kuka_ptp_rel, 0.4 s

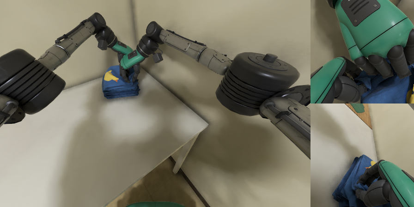R joints 101 -2 -85 35 120 -68 -76, 633 111 84, 15 11 -98, -24 97 7, 4, tips 15 38 124, 21 58 125, 4 56 125, -13 51 122, -28 54 109. L joints 99 10 -63 22 91 -76 -69, 729 142 84, 10 12 -99, -29 95 8, 0, tips 16 -45 121, 21 -60 125, 5 -60 124, -12 -56 122, -28 -57 109. Torso joints 168. Base. Head 0 34. Camera 184 0 409, 68 0 -74, 0 -100 0

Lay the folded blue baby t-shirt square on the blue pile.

R: PTP_REL {A1 -0.05, A2 0.05, A3 -0.15, A4 0.10, A5 -0.33, A6 0.24, A7 0.47}
R: GRIP(0.0)
R: SET_thumb({thumb_x 0.8, thumb_y 8.0, thumb_z -3.2})
R: SET_index({index_x -0.7, index_y -4.1, index_z -2.2})
R: SET_middle({middle_x 0.4, middle_y -3.0, middle_z -0.9})
L: PTP_REL {A1 0.30, A2 -0.85, A3 0.08, A4 -1.65, A5 0.03, A6 0.05, A7 -0.78}
L: GRIP(0.0)
